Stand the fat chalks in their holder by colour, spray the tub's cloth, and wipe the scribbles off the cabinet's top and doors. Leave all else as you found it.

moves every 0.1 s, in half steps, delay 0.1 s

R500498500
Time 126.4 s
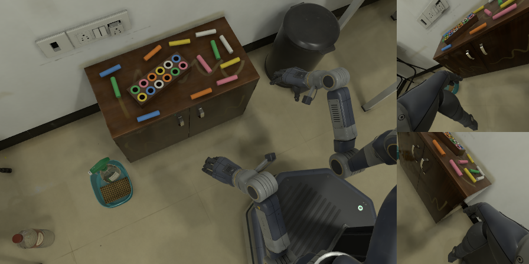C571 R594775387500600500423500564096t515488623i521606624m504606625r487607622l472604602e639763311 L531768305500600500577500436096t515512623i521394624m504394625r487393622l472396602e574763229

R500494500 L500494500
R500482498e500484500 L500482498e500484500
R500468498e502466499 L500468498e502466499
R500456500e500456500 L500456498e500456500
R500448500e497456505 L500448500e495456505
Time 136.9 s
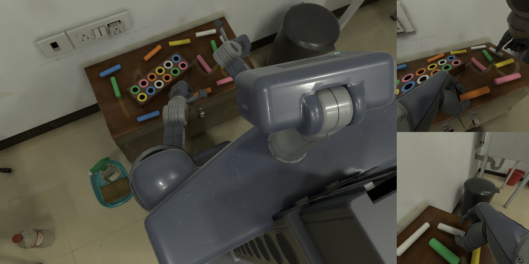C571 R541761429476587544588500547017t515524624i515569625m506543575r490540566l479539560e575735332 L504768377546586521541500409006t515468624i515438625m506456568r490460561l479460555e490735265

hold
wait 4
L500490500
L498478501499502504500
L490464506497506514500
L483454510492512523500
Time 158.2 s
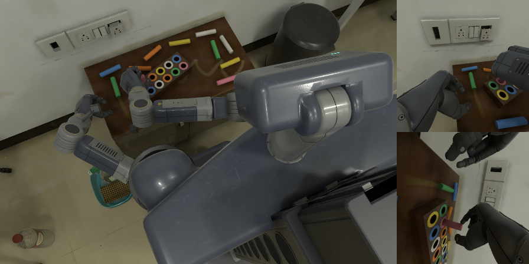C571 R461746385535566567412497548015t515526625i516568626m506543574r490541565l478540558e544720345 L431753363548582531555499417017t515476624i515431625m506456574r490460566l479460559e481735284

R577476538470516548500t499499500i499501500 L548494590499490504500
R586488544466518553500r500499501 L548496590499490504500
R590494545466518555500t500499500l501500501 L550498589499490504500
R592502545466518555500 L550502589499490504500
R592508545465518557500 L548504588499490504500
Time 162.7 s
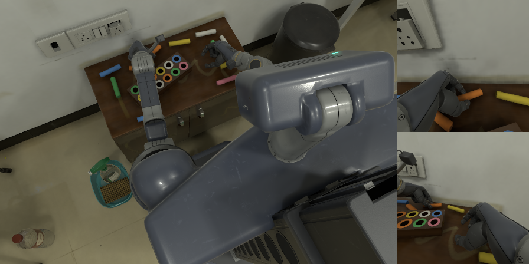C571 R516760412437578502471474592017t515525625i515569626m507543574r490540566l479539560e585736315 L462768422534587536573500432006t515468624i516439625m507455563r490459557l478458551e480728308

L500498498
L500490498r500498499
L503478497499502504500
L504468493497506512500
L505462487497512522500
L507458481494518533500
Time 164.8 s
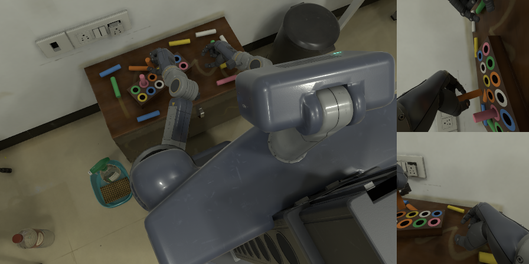C571 R516760412437577502471474592017t515525625i515569626m507543574r490540566l479539560e585736315 L467746394421555528469503405006t515468624i516439625m507455563r490457556l478458551e484736283

L503514488496510516500
L501512494
L500508498500500502500
hold
hold
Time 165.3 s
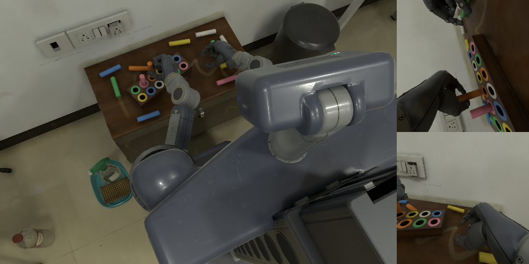C571 R516760412437578502471474592017t515525625i515569626m507543574r490540566l479539560e585736316 L467748393419551529466500406006t515468624i516439625m507455563r490457556l478458551e485736280

L500498498
hold
L499502498
L499506498
L499508496
L499510498
L500510498
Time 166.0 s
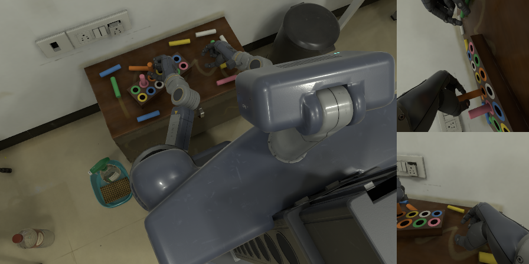C571 R516760412437578502471474592017t515525625i515569626m507543574r490540566l479539560e585736315 L467749393419551530466500406006t515468624i516439625m507455563r490457556l478458551e485736279

L500510498
L500508498
L500506500
L500504500
hold
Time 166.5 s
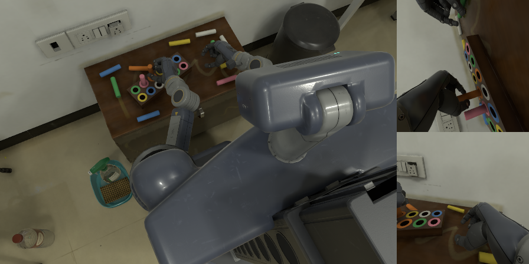C571 R516760412437578502471474592017t515525625i515569626m507543574r490540566l479539560e585736315 L467752393419551529466500406006t515468624i516439625m507455563r490457556l478458551e485736278

hold
R488498514497502497500 L500506498
R474496529493504494500 L500512498
R458494543488506491500 L500516498
R447494557484508488500 L500514500t501494499i501505499
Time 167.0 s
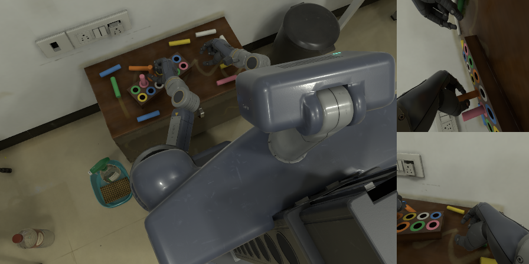C571 R512760416439579500472478593017t515525625i515569626m507543574r490540566l479539560e583736324 L467754393419551529466500406006t515468624i516439625m507455563r490457556l478458551e485736278

R438492567484508488500 L500512500t500498500i500502500
R435492570483510487500 L500508500t500501500i500499500
R443496564484510488500 L500504498t500502500i500498500
R452500552488508489500 Lt500503500i500497500
R467506535492504492500 L500500498t500504500i500496500
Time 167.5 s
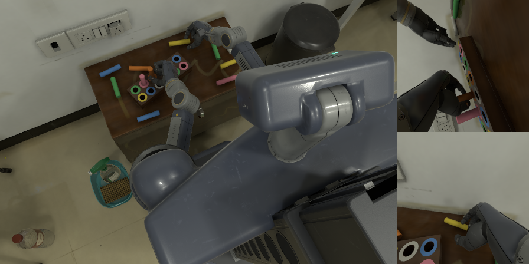C571 R497760433448585492478496597017t515525625i515569626m507543574r490540566l479539560e571729349 L467757393419551529466500406009t515470624i516437626m507455563r490457556l478458551e486736277

R480506522495504495500 L500498498t500504500i500496500m500502503r500502503l501502502
R492504508 L502490499t500503500m500502507r500501503l500501503
R500500502500500500500 L505478497i499498500m499501509r500502507l500502506
L509466496500498498500r500500504
L510458492499494494500r500500504l500500502
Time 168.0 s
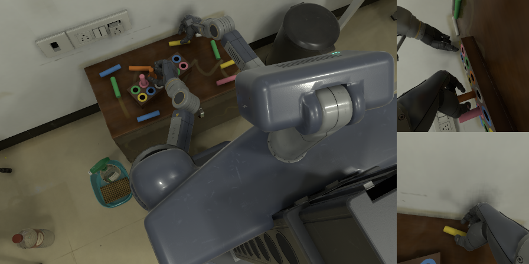C571 R493761438451586489479500598017t515525625i515569626m507543574r490540566l479539560e568727353 L468753392419552529467501406015t515474624i515432626m506457572r490459562l478461557e485736278

L509456490501486488500m500500502r500500502l501500502
L507460487501476480500r500500502
L502468482504464468500r500500502l501501502
L497476479508456461500m500499501r500501501
L494482476511450457500r500501501l500500501
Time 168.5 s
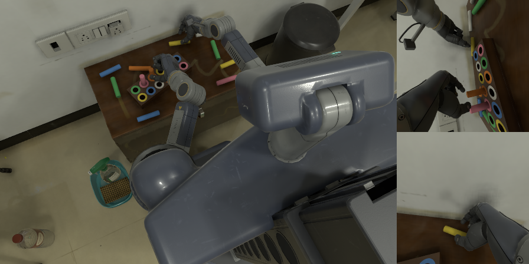C571 R493761438451586489479500598017t515525625i515569626m507543574r490540566l479539560e569727353 L470745388427567514489507401015t515474625i515431626m506457573r490459565l479461559e484735286

L492484473515448456500t500501500i500499500
L492490473521450456500
L493494471525450459500t500501500
L491498469528450462500
L492500467533452465500
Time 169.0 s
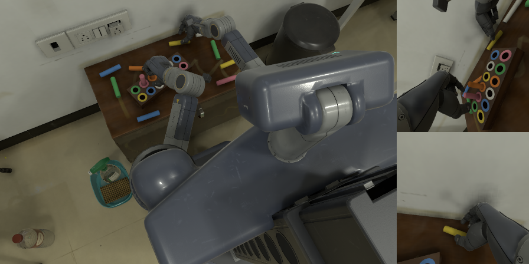C571 R493761438451586490479500598017t515525625i515569626m507543574r490540566l479539560e569727353 L469743380457590500540520411017t515475625i515430626m506456574r490460566l479461560e484735287

L492504465539452468500
L495506464542452473500
L497510462545452478500
L497514462547452485500
L497518462550454490500
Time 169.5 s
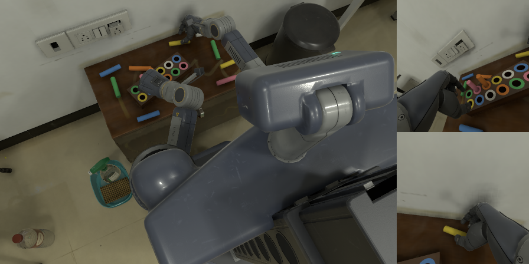C571 R493761438451586489479500598017t515525625i515569626m507543574r490540566l479539560e569727353 L468745372476595523580532449017t515475625i515430626m506456574r490460566l479461560e487736273

L499524461552454496500
L501530461553454503500
L501534463551456509500
L502536466547460512500
L503536472538466512500
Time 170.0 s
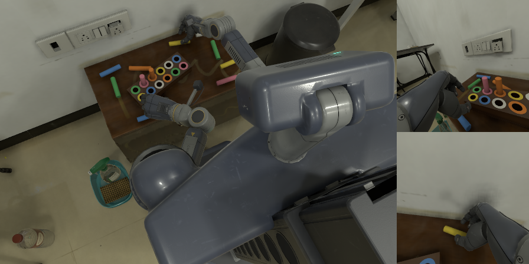C571 R493761438451586490479500598017t515525625i515569626m507543574r490540566l479539560e569727353 L467752362459576551589545504017t515475625i515430626m506456574r490460566l479461560e487735263

L501532480528476511500
L499526487519486507500
L501514494508494502500
L500504498502498500500
hold
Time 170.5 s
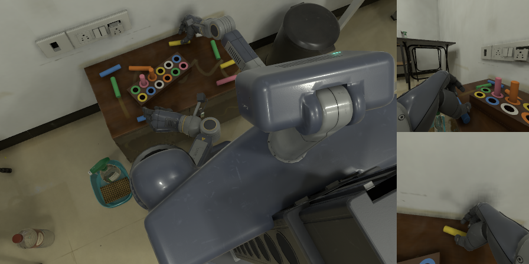C571 R493761438451586490479500598017t515525625i515569626m507543574r490540566l479539560e569727353 L467758359446562557583549526017t515475625i515430626m506456574r490460566l479461560e486735266

hold
hold
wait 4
R500508500
R500518500t500501500i500499500
R499524498
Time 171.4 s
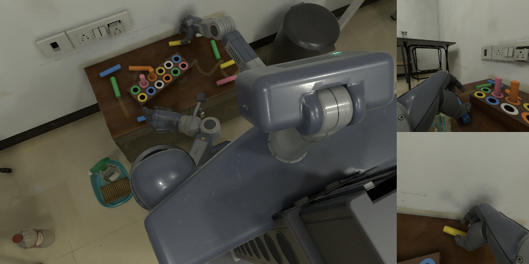C571 R493762438451586489479500598017t515525625i515569626m507543574r490540566l479539560e569727353 L467758359446562557583549526017t515475625i515430626m506456574r490460566l479461560e486735266

R499526496t500502500i500498500
R499522498t500501500
R500514500t500505500i500494500
R500506500t500505500i501493500
Rt500505500i501492500
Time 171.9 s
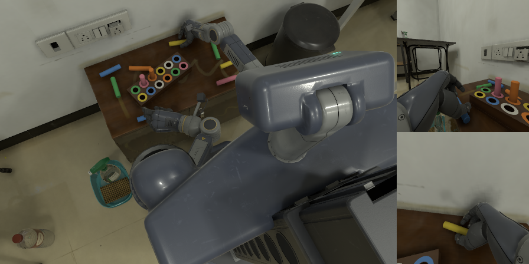C571 R492768437451586489479500598011t515528625i515565626m507543574r490540566l479539560e569727353 L467758359446562557583549526017t515475625i515430626m506456574r490460566l479461560e486735266

Rt500505500i501494500
Rt500501499i500497499
Rt500505498i501493497r500500499l500500499
Rt500509497i501490496m500500497r500500497l500500497
Rt500507498i501494498
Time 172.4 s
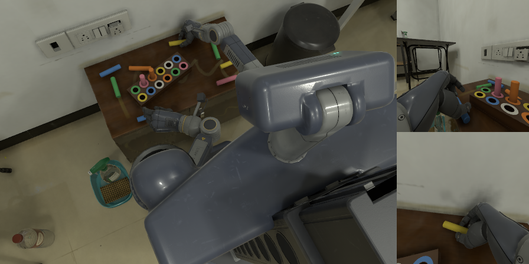C571 R493768437451586489479500598006t516530624i516559625m507543574r490540565l479539559e568727353 L467758359446562557583549526017t515475625i515430626m506456574r490460566l479461560e486735266

Rt499504499i500496499m500500497r500500497l500500497
Rm500500497r500501497
Rt500505499l500501498
hold
hold
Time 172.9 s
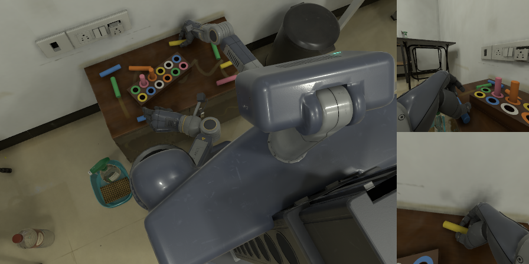C571 R493768437451586489479500598006t516531624i516560626m507543569r490541561l478540555e568727353 L467758359446562557583549526017t515475625i515430626m506456574r490460566l479461560e486735266

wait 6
R500490498500500498500
R499478498501496496500
R496466493504488493500
R493458488507478487500
R486456480510466478500
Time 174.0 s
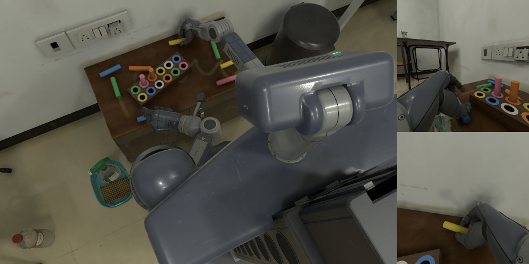C571 R492762436457590488471499596006t515531624i516560626m507543569r490541561l478540555e568726354 L467758359446562557583549526017t515475625i515430626m506456574r490460566l479461560e486735266

R482456475513454472500
R479460468516448469500
R480464466520444470500
R478466466524444471500
R480470464527444474500
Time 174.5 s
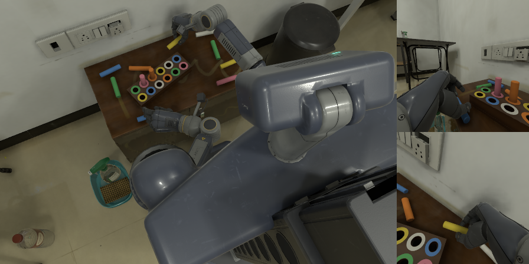C571 R488753429486599490433499574006t515531624i516560626m507543569r490541561l478540555e566722362 L467758359446562557583549526017t515475625i515430626m506456574r490460566l479461560e486735266

R481474462531444477500
R482476463531444481500e508496510
R483478461532444485500
R485482461534444488500
R487486462537444491500
